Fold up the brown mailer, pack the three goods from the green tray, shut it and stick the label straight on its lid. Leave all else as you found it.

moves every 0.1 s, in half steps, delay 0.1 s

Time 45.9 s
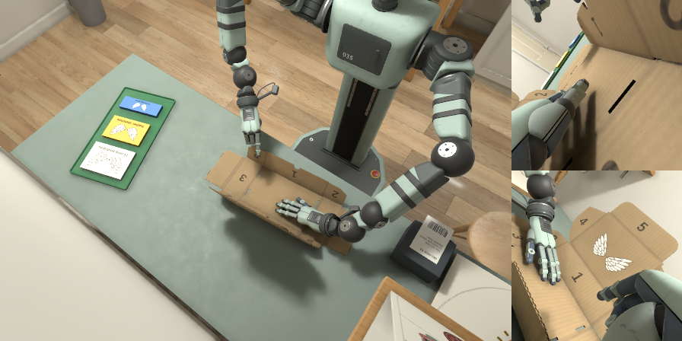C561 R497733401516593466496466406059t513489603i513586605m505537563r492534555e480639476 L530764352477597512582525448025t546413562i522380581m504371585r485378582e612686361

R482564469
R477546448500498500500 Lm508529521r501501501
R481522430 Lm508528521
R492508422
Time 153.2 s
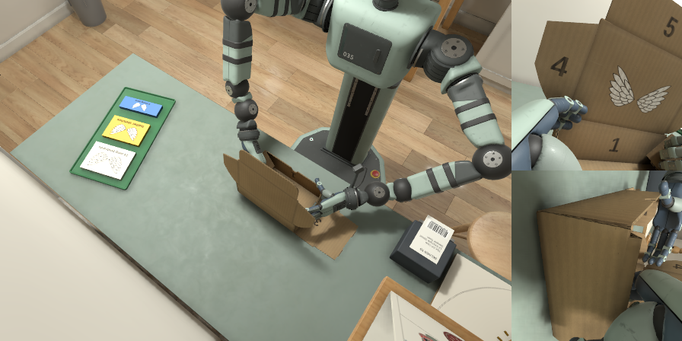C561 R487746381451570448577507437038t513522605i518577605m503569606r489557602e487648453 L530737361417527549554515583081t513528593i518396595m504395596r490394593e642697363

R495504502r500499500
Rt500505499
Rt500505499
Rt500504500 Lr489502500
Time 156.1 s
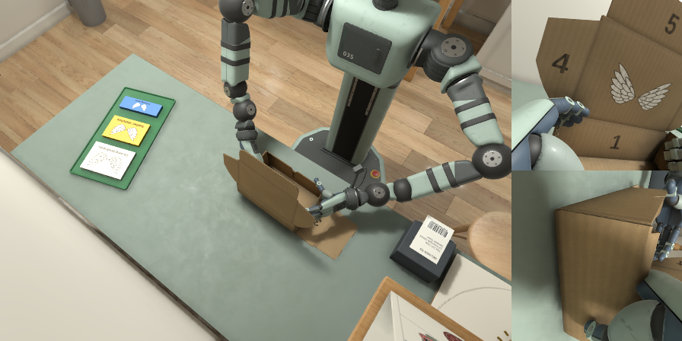C561 R485748383451570448576506435008t509543601i518564605m503562604r490562602e485650453 L530738361417528549554514583081t518524595i518401597m505398596r494394592e642697363

Lt495493504i500501501m499501501r495501501
Lt494497501i500497499m499499500
R500518500 Lt493501499i500495498m499498499
R497518501 Lt492502499i500495498m498498499
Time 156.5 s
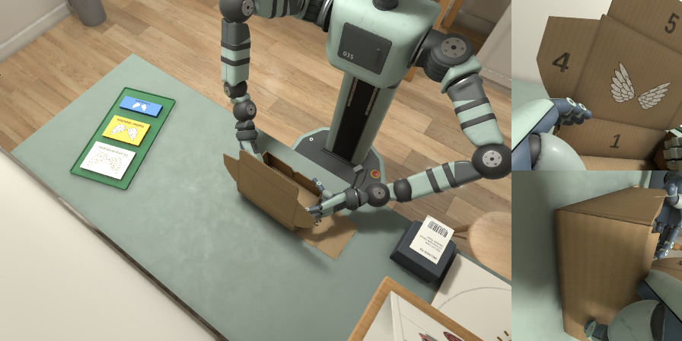C561 R485748383451570448576506435008t509543601i518564605m503562604r490562602e485650453 L530738361417527549554514583081t521519598i518403598m505399597r495393591e642697363

Lt492503499i500496498m498498499
R496516503 Lt492503499i500497499
Li500498499
Lt492503498m498498499
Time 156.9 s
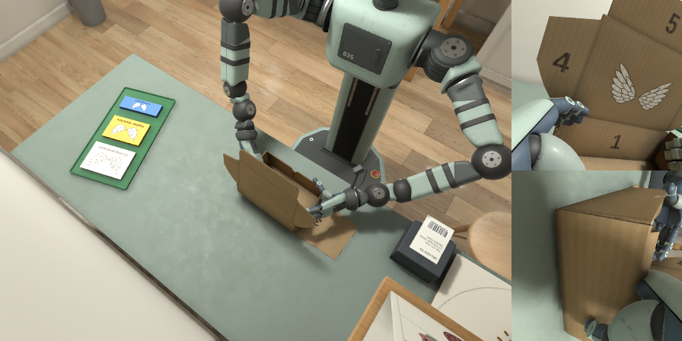C561 R485748383451570448576506435008t510543601i518564605m503563604r490562602e485650453 L530738361417527549554514583081t521522597i518398596m505398596r495393591e642697363

R497518501
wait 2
Lm498499500
hold
Lt493501499i500499499
R497516501
hold
R497514501 Lt493499501i500501501m498500500
Lt493495503i500503502m498501501
R497516501 Lt493494503i500504502
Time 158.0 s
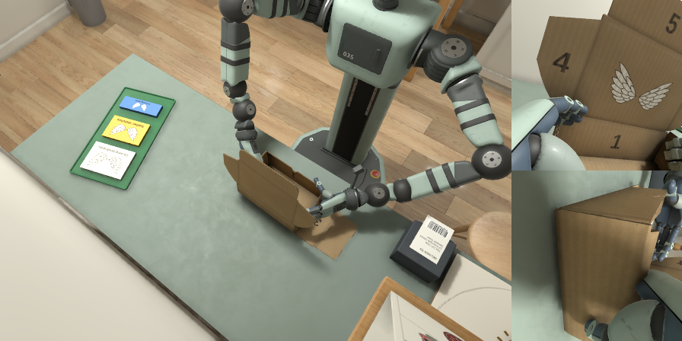C561 R485748383451570448576506435007t510544601i518564605m503563604r490562602e485650453 L530738361417527549554514583081t520524595i518397595m505396596r495393591e642697363

Lt493497502i500502501m498501500
Lt493499501i500499500m498500500
Lt493501499i500498499
Lm498499500
R497518501 Lt492502499i500499499
R497522501
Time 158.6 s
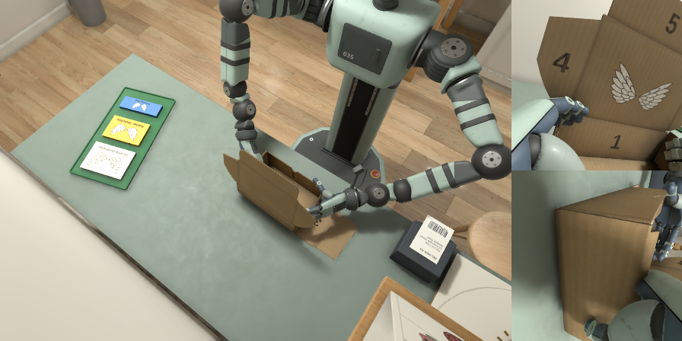C561 R485748383451570448576506435007t510544601i518564605m503563604r490562602e485650453 L530738361417527549554514583081t520522597i518398596m505396596r495393591e642697363

R497530501
R497534501 Lt493502499
R497538501 Li500499500
R496540503
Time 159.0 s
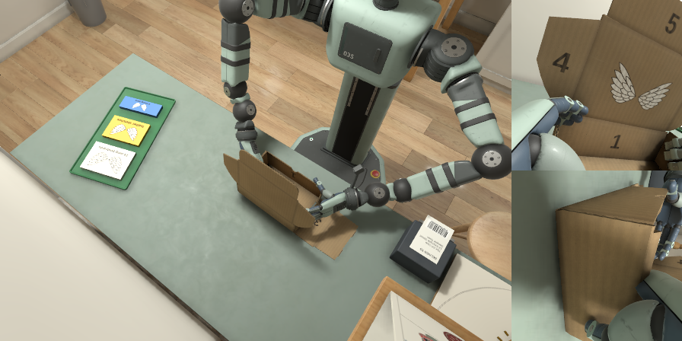C561 R485749383451570449576505435006t509543601i518562605m503561604r490562602e485651453 L530738361417527549554514583081t520523596i518397595m505396596r495393591e642697363

R496540503i499488498r500501500 Lt493502499
R496540503r500502500
Rr500501500
Rr500499500
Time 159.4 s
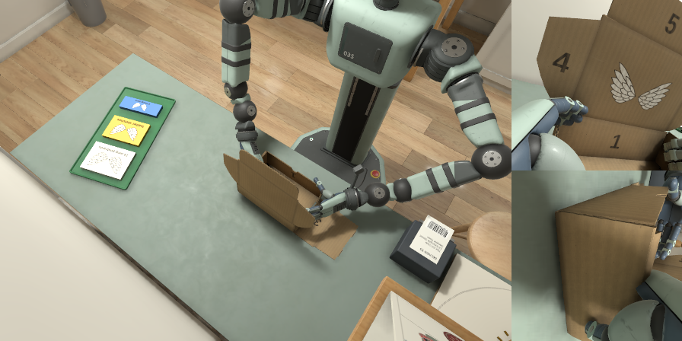C561 R485749383451571450575505434004t508543601i517559605m503559603r490563602e485651452 L530738361417527549554514583081t520523596i518396595m505396596r495393591e642697363

Rr500497499
hold
Rm500495499r500501500
hold
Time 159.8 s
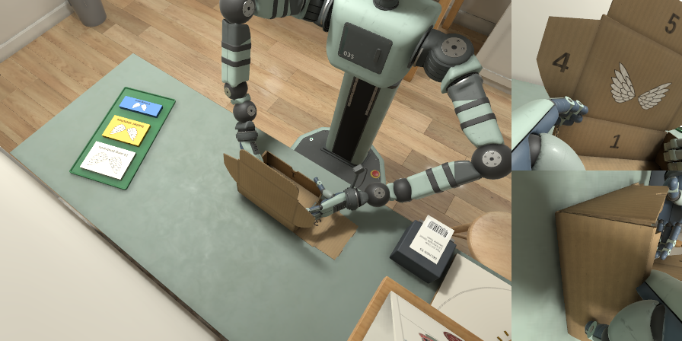C561 R485749383451571450575505434004t508543601i517559605m503559603r490560601e485651452 L530738361417527549554514583081t520524595i518396595m505396596r495393591e642697363

Rt505515492i500495499m500497500r500501500
R497540501t500502500i500499500m500499500r500499500
R497542501t501500500i500501500m500501500
R495540502t501501499r500500499
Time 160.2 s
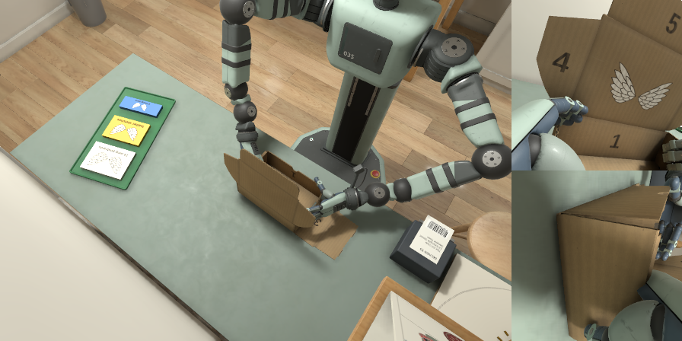C561 R486750383451572450575505434007t506539602i517559605m503559604r490561602e485651452 L530738361417527549554514583081t520525595i518396595m505396596r495393591e642697363

R492536503t502502498i500502500m500502500r500501500
R491536505i500501500
Rt502505498i500499500m500499500r500499500
Rt503507498i500498500m500498500r500498500
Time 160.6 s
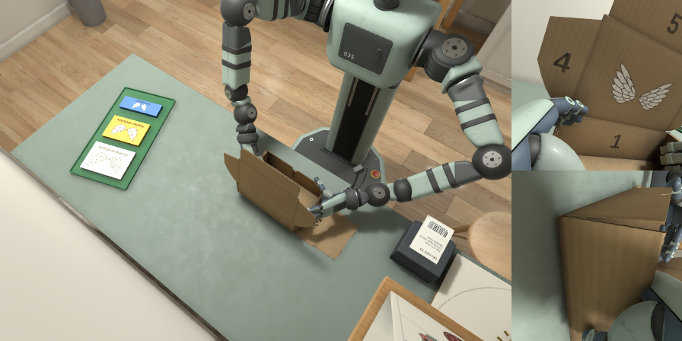C561 R486751382452572450576505435012t506535602i517560605m503561604r489562602e485652451 L530738361417527549554514583081t520525595i518396595m505396596r495393591e642698363

Rt503508498i500497500m500497500r500497500
Rt503509497i500497500r500497500
Rt504510497i500497500m500497500r500497500
Rt504510496i500497500r500497500
